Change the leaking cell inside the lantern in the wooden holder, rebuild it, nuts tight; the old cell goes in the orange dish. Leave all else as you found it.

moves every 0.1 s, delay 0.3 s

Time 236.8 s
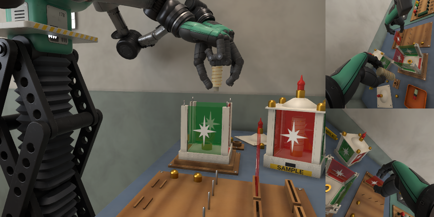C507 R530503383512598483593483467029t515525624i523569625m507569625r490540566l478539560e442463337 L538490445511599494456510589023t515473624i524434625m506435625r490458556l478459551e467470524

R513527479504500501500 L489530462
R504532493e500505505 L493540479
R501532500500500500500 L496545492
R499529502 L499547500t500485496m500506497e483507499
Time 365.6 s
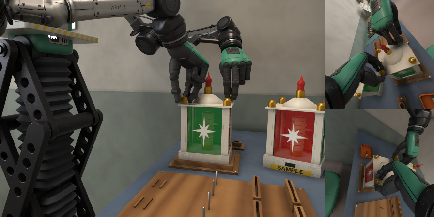C507 R512514408495600498564504577020t515529624i524564625m506564625r490542557l478541551e429475345 L544515426505600496503504600017t515469624i524437625m505437625r490458557l478459551e488466508

R500499500504439498500t500505500 L502499499499439506500
R500499500504455498500t500505500i500495500m500496500 L502500500499454505500t500496500
Rt500501500i500499500m501500500 L501500501499477502500t500501500i500503501m500499500
R500499501500512500500t500506498i499498499m500498499r500500499l500500499 L500499501500511500500t501500500i500499501m500501500
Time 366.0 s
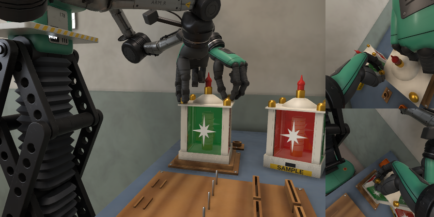C507 R513514407498600497487503599015t515532624i524562625m506562625r490540565l479539559e445466345 L544515425504600500429503570015t515468624i524438625m506437625r490460566l479461559e474474510

R499500501500540500500t500511496i498495498m500496498r500500497l500500497 L500500500501541500500t501494498i499501499m500503499r500500499e520483522
R499500501500558500500t500514495i499494497m499494497l501500497e454521479 L500500500501558500500t501488497i499503498m499506498r500500497l500500498
R499499501500563500500t501513496i499494498r500500497 L501499500500562500500t501486495i499506497m499507497l501500497
R499499501500563500500t502513496m500494498r500500497l501501497 L501498500500563500500t500488496i499505499r500500497e537477497
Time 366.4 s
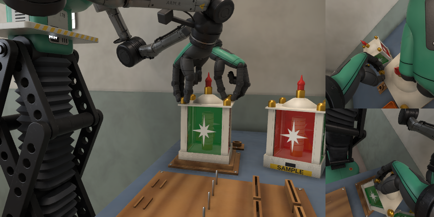C507 R513513407500600499473501596012t515534624i524560625m506561625r490540565l479539559e451464349 L544515425500600500419500559014t515467624i524439626m507438625r490460566l479461559e470479504

R500499501501562500500 L501498500500564500500t500488496r500500497l501499497
R500499501500562499500r500500497l500500498e463524519 L501498499499564500500r500500497
R500499501500563499500t503513496r500501497l500500498 L501498499499563501500t499489496r500500497l500500498
R500499501499564500500 L500498499500563501500r500500497l500500498
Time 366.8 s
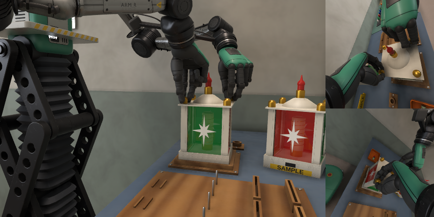C507 R512514407499600499555502583010t514534624i524559625m506560625r490540561l479540556e433471342 L544515426500600502491498600009t517464624i523440625m506440625r490460563l479461557e484469509

R500499501499563500500r500501497l500501498e487521554 L500499499500563500500
R500499500499546499500e497512539 L500498499500546500500t498488496r500499497l500499498
R499499500499523499500t502512497 L500498499501522500500t498489496
Rt501505498i500498499m500497499r500500501 L499498499t499495498i500502499m500502499r500500499
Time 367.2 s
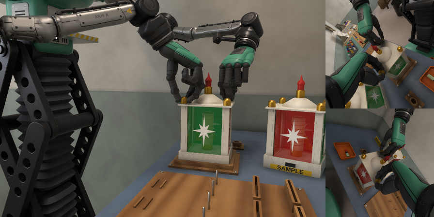C507 R512514408499600500599501511010t515534624i524559625m507560625r490541558l479540553e420481354 L545515426500600500572500570009t516465624i523441625m506440625r490460559l479460554e499460493

R499499500499500500500t500499500i500501500m500501500l500499501 L499498499500500500500t501500500i500499500m500500499r500501501l500501501
R500499500500482502500m500501500 L499498500497482500500t500501500m500499500
R500499500502458503500t500498500i500502500m500502500l500500501 L499498501493458500500t500501500i500498500m500498500r500500501
R500499500503442503500t500498500i500502500m500502500 L499499502493442500500t499501499i500498500m500497500
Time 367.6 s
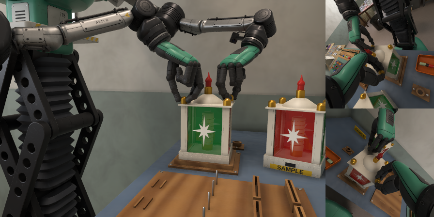C507 R512514408500600500598500480011t515534624i524559625m507561625r490541557l478541552e419484364 L545515426500600500589500545010t516465624i523441625m506440625r490459557l479460552e504454482

R500498500502438501500t500498500i500502500m500502500 L498499502495438500500i500498500
R501498499501438500500 L498499500498438500500m500499500
R501499499501439500500t500498500i500501500r500500501l501500501 L498499500499439500500t500501500r500500501l500500501
R501499499501439500500i500501500r500499504l501499503 L499500499499439499500t500502501i500499500m500499501r500500502l500500502e462518523
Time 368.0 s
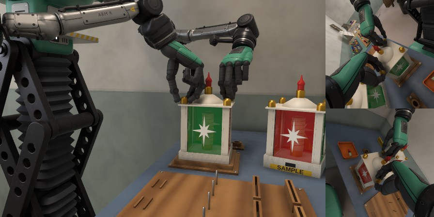C507 R512514408496600500593504537016t515532624i524562625m507563625r490541558l478540553e422480353 L545515426502600494550504587015t516468624i523438625m506437624r491460559l478461553e496462496

R501499500501440500500i500502500r500499504l501498503 L499500499499440499500t499502501l501501503
R501499500502439500500t500505500i500496500m500495500r500499506l500499505 L500500498499439501500t499497501i500504501m501504501r500500507l501500506e463527486
R500499500504438499500i500496500l500500504 L501500499499438505500i500504500
R500499499505450498500m500495500r500500503 L501500500499450506500t500495500i500505500m500505500
